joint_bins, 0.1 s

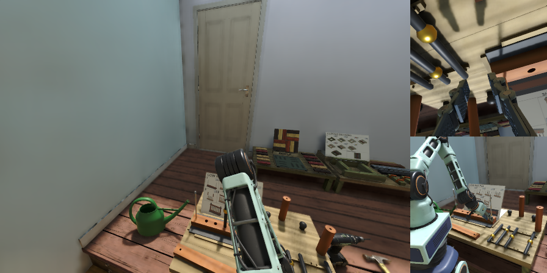R joints -4 55 -33 142 -14 -52 35, 402 -234 316, 53 -35 -78, 52 85 -4, 36. Torso joints 459. Base. Camera 13 124 1066, 93 -11 -34, -12 -99 0

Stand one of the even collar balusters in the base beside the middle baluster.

144 125 124 124 102 132 131 67 127 128 128 128
